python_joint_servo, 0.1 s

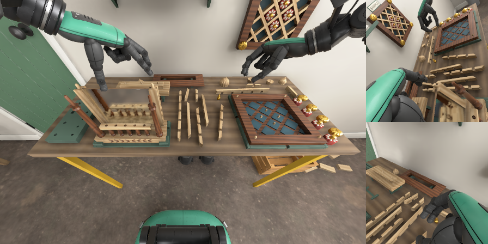R joints 79 68 -50 98 -72 66 -164, 552 -220 210, -19 53 -82, 94 35 0, 28, tips 14 25 124, 24 68 125, 6 68 125, -10 40 66, -22 39 59. L joints 110 69 -72 121 106 -67 -5, 462 143 253, 9 -6 -99, -52 85 -10, 96, tips 15 12 123, 24 -106 124, 6 -106 125, -10 -40 66, -22 -39 60. Torso joints 168. Base. Head 0 38. Camera 181 1 423, 63 0 -78, 0 -100 0
right.servo_j([1.375, 1.179, -0.872, 1.707, -1.249, 1.154, -2.861])
right.gripper.move(0.028)
right.move_thumb(0.014, 0.025, 0.124)
right.move_index(0.024, 0.068, 0.125)
right.move_middle(0.006, 0.068, 0.125)
right.move_ring(-0.010, 0.040, 0.066)
right.move_little(-0.022, 0.039, 0.059)
left.servo_j([1.915, 1.207, -1.259, 2.109, 1.845, -1.164, -0.082])
left.gripper.move(0.096)
left.move_thumb(0.015, 0.012, 0.123)
left.move_index(0.024, -0.106, 0.124)
left.move_middle(0.006, -0.106, 0.125)
left.move_ring(-0.010, -0.040, 0.066)
left.move_little(-0.022, -0.039, 0.060)
torso.move(0.168)
base.move(0.000, 0.000, 0.000)
head.move(0.000, 0.668)

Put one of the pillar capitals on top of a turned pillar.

right.servo_j([1.374, 1.180, -0.871, 1.705, -1.247, 1.154, -2.863])
right.gripper.move(0.029)
right.move_thumb(0.015, 0.024, 0.124)
right.move_index(0.024, 0.069, 0.125)
left.servo_j([1.915, 1.204, -1.260, 2.108, 1.843, -1.165, -0.079])
left.move_middle(0.007, -0.107, 0.126)
left.move_little(-0.021, -0.039, 0.060)
base.move(0.010, -0.061, 0.001)
head.move(0.003, 0.667)
